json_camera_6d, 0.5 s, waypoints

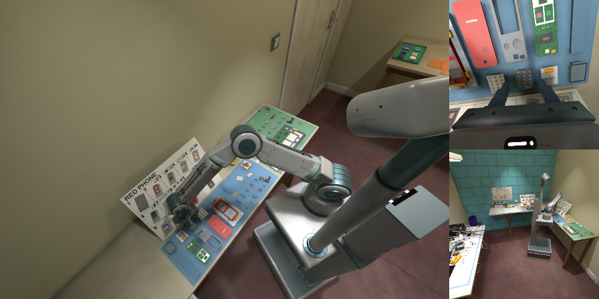R -161 344 939, 9 62 78, -70 60 -39, 63. Base. Camera 985, -8 -61 -79
{"arm": {"position": [-0.161, 0.344, 0.939], "rotation": [0.706, 0.514, -0.488, -0.703, 0.595, -0.390], "gripper": 0.063}, "base": [0.000, 0.000, 0.000]}

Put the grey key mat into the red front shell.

{"arm": {"position": [-0.161, 0.356, 0.958], "rotation": [0.699, 0.520, -0.491, -0.709, 0.590, -0.386], "gripper": 0.051}, "base": [0.000, 0.000, 0.000]}
